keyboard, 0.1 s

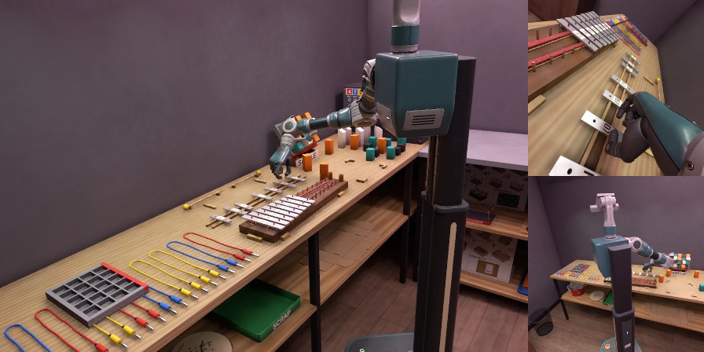R 43 630 1710, 0 100 -1, -62 -1 -78, 13, tips 17 27 107, 18 67 108, 6 43 74, -10 40 66, -22 39 59. Base. Camera 670, -2 34 94, 100 6 0

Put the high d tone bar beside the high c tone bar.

> d1 f3
